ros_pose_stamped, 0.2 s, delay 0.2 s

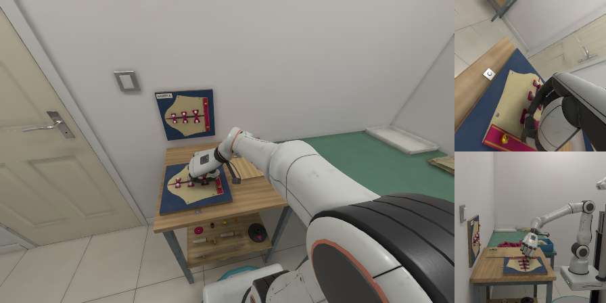R 512 124 31, 34 -5 -94, 15 99 0, 0, tips 24 52 155, 26 79 157, 9 64 89, -15 60 79, -32 59 72. Base. Head -14 37. Camera 25 136 553, 78 -19 -60, -24 -97 0
pose: {position: {x: 0.5116, y: 0.1235, z: 0.0315}, orientation: {x: 0.075, y: 0.981, z: -0.013, w: 0.176}}
gripper: {position: 0.0000}
thumb: {thumb_x: 0.0236, thumb_y: 0.0521, thumb_z: 0.1548}
index: {index_x: 0.0263, index_y: 0.0794, index_z: 0.1568}
middle: {middle_x: 0.0090, middle_y: 0.0635, middle_z: 0.0891}
ring: {ring_x: -0.0146, ring_y: 0.0604, ring_z: 0.0793}
little: {little_x: -0.0316, little_y: 0.0593, little_z: 0.0723}
base: {forward: 0.0000, left: 0.0000, turn_left: 0.000}
head: {pan: -0.238, tilt: 0.638}

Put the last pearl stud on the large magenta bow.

pose: {position: {x: 0.5112, y: 0.1238, z: 0.0260}, orientation: {x: 0.075, y: 0.981, z: -0.012, w: 0.177}}
gripper: {position: 0.0003}
thumb: {thumb_x: 0.0256, thumb_y: 0.0640, thumb_z: 0.1488}
index: {index_x: 0.0281, index_y: 0.0687, index_z: 0.1513}
middle: {middle_x: 0.0090, middle_y: 0.0628, middle_z: 0.0891}
ring: {ring_x: -0.0149, ring_y: 0.0608, ring_z: 0.0789}
little: {little_x: -0.0305, little_y: 0.0591, little_z: 0.0732}
base: {forward: 0.0000, left: 0.0001, turn_left: 0.000}
